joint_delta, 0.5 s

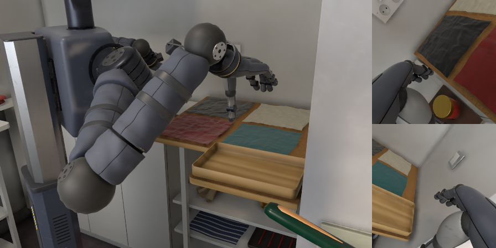R joints 121 136 -75 133 115 -77 -14, 257 -440 1173, 33 9 -94, 91 25 34, 96, tips 15 -12 123, 21 106 124, 4 106 125, -13 107 122, -28 104 102. L joints 76 74 -83 130 49 -72 68, 474 289 987, 0 0 -100, -99 -11 0, 96, tips 15 12 123, 21 -106 124, 4 -106 125, -13 -107 122, -28 -104 102. Torso joints 723. Base. Camera -261 -989 1421, 50 78 -37, 83 -56 -3

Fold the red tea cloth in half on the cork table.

L503406507457503487479499t500500500i500500500m500500500r500500500l501500500 B500500553
